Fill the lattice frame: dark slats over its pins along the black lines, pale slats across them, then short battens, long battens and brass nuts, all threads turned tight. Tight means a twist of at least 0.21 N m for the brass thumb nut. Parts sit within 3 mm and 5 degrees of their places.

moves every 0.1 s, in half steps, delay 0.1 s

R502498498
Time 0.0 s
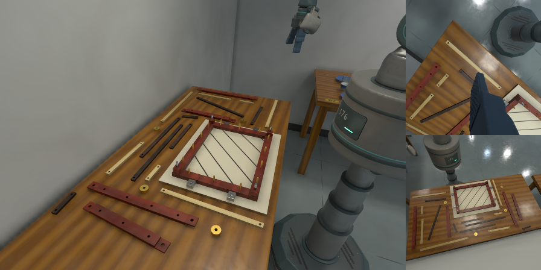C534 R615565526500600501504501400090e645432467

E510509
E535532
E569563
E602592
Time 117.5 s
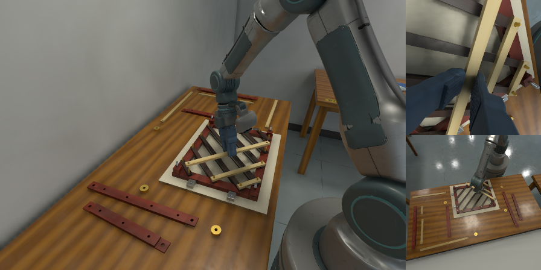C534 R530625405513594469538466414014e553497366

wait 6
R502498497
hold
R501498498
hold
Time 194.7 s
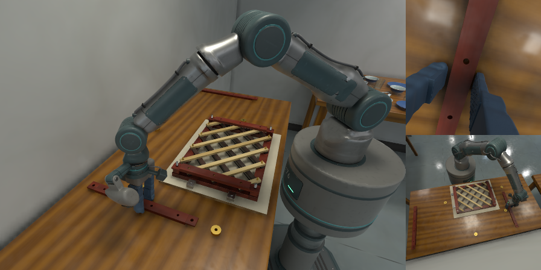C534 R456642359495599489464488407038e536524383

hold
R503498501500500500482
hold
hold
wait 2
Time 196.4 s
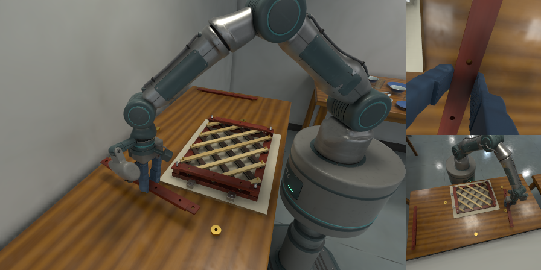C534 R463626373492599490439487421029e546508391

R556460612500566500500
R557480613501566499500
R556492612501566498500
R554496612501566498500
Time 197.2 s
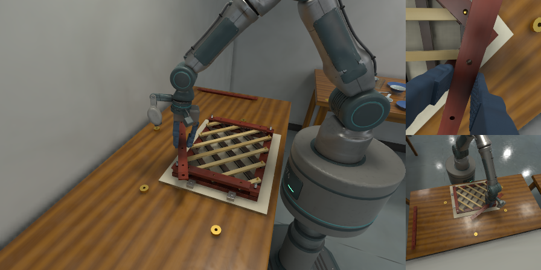C534 R484620418487599500401487501029e562492409

R548500595502558500500
R539502577502546498500
R526506548502530498500
R513508525502514499500
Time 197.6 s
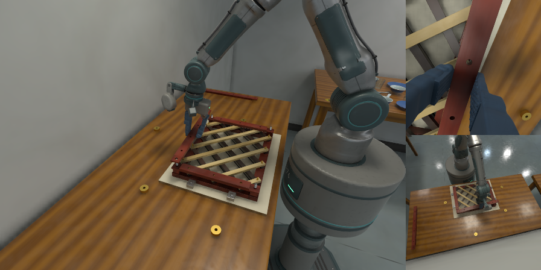C534 R492621433488599504406487532029e565491415

R506506506
R504504501
R501500497500500500500
hold
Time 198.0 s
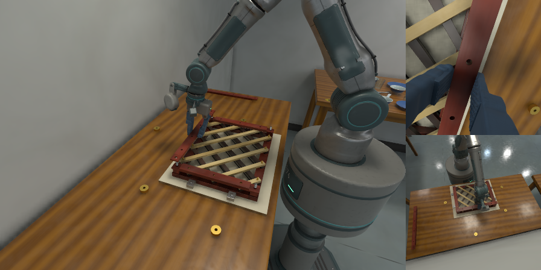C534 R493623435488599505407487535029e565491416

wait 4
R503496497
hold
hold
R501498497
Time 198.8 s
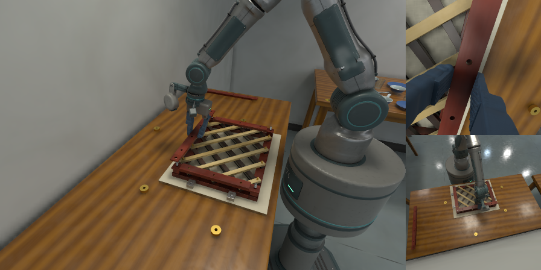C534 R493623435488599505407487535029e565491416

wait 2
R506500500
R508504499500502500500
R508506499
R504504501
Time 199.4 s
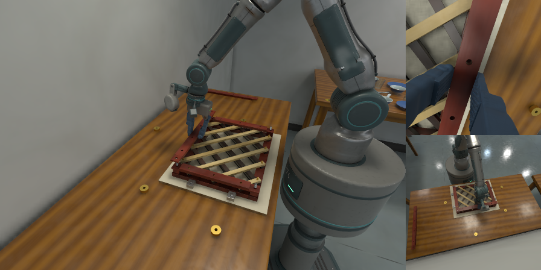C534 R493624434488599505408487536029e564491416

R504504499
R502504499
R502506499
R502506499
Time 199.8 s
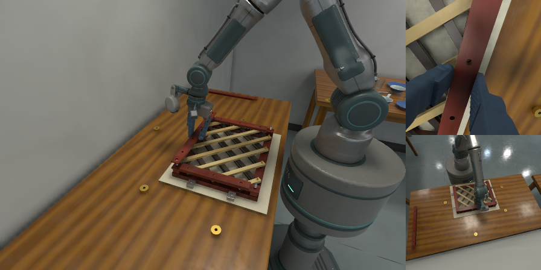C534 R494625435488599505408487536029e564492416

R502506499
R504508499
R502510499
R501510497
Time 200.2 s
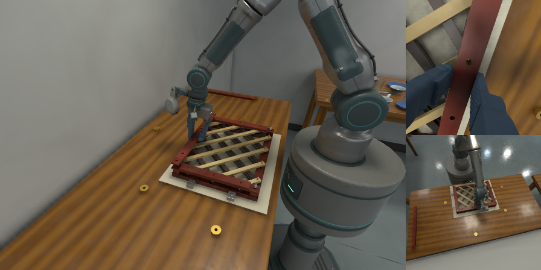C534 R494627435488599505408487536029e562493417

R501508497
R501504497
R502502499
R502502499
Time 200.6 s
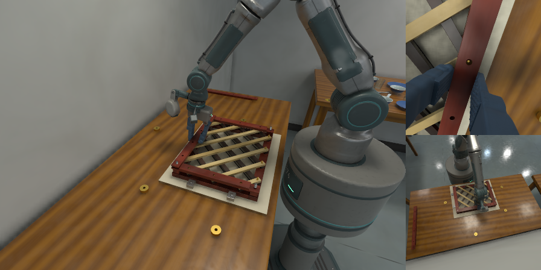C534 R493629434488599505408487536029e561494417

R504502499
R504500499502500499500
R504500499
R502502499
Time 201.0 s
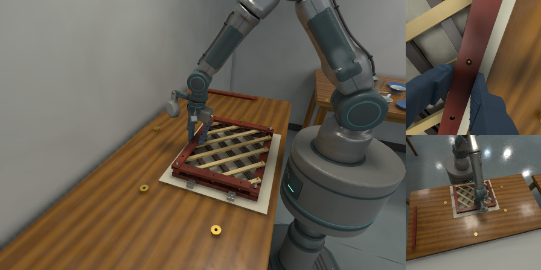C534 R494630435488599505408487536029e561494417

hold
hold
hold
hold
R504498499500500500510
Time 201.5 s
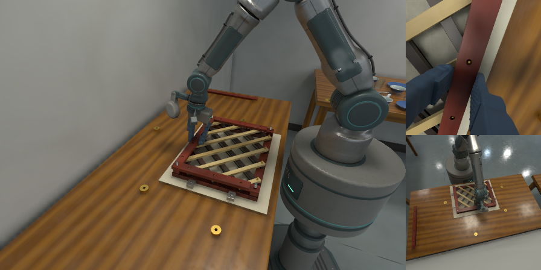C534 R494631435488599505408487536029e561494417

R504498499500500500508
hold
hold
hold
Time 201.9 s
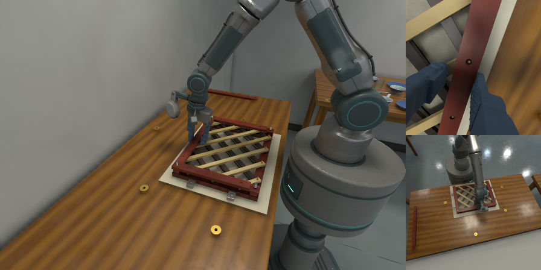C534 R494631435488599505408487536037e561494417

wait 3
R502496499
R501492497
R501478497
R501462497
R502452499
R502452499
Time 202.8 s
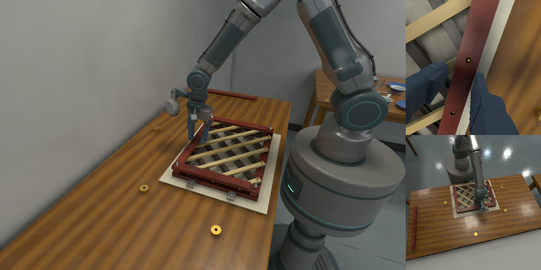C534 R494627434488599505408487536037e563493416

R500458500
R502472499
R502484499
hold
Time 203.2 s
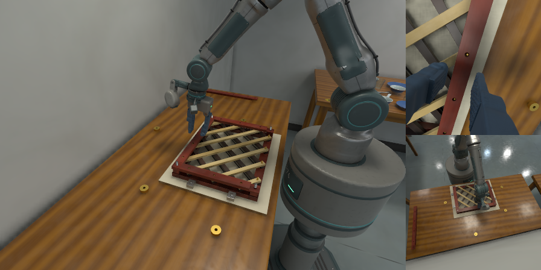C534 R494619435488599505408487536037e567489415

hold
hold
B498496500
B494486500
B488472501
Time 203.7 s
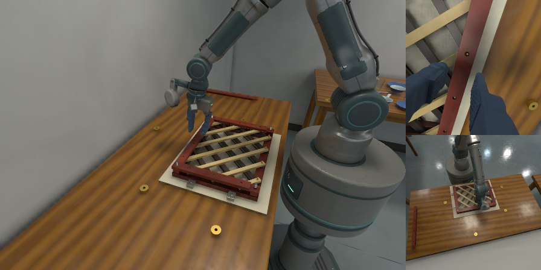C534 R494619435489599505408487536037e568489416

B482458501
B478449501
B477445501
B478447501
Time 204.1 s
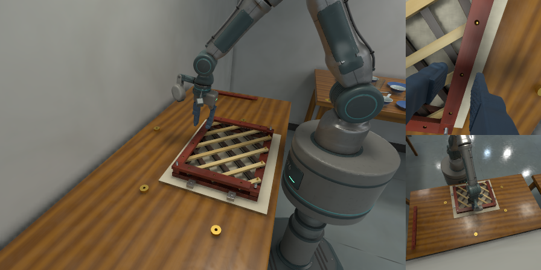C534 R501619452488599505408487536037e576489436

R499498496 B481454501
B485466501
B492481500
hold
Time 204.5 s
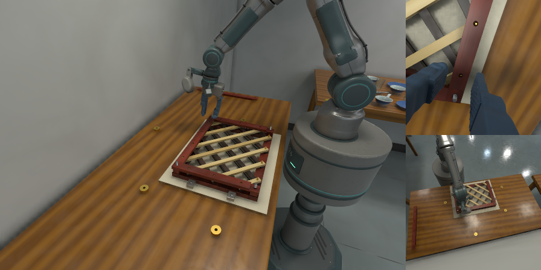C534 R507619469488599505407488536037e581489450

hold
hold
hold
hold
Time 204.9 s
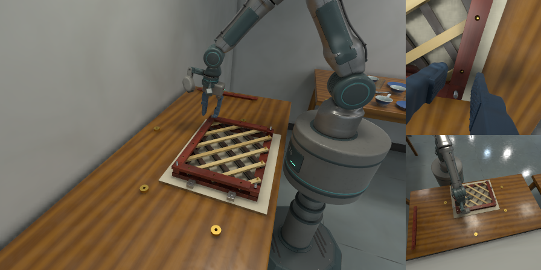C534 R507619469489599505407487536037e581489451

hold
hold
R504498505500498500500
R508498516500492500500
